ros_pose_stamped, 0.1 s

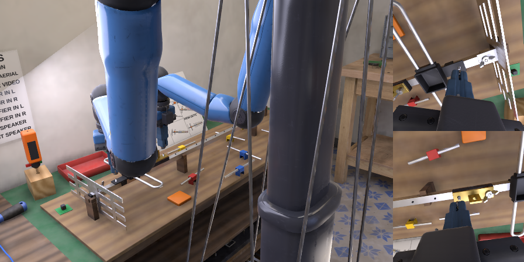R 472 -145 156, 0 0 -100, -1 100 0, 2. L 471 50 142, 0 0 -100, 53 85 0, 2. Base. Camera -420 582 666, 65 -65 -38, -72 -69 -4
right_pose: {position: {x: 0.4715, y: -0.1453, z: 0.1557}, orientation: {x: 0.007, y: -1.000, z: -0.001, w: 0.000}}
right_gripper: {position: 0.0022}
left_pose: {position: {x: 0.4709, y: 0.0501, z: 0.1415}, orientation: {x: -0.274, y: -0.962, z: 0.000, w: 0.000}}
left_gripper: {position: 0.0022}
base: {forward: 0.0000, left: 0.0000, turn_left: 0.000}

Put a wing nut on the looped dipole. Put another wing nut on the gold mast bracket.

right_pose: {position: {x: 0.4715, y: -0.1449, z: 0.1540}, orientation: {x: 0.012, y: -1.000, z: 0.000, w: 0.001}}
right_gripper: {position: 0.0004}
left_pose: {position: {x: 0.4707, y: 0.0501, z: 0.1416}, orientation: {x: -0.274, y: -0.962, z: 0.000, w: 0.000}}
left_gripper: {position: 0.0003}
base: {forward: 0.0000, left: 0.0001, turn_left: 0.000}
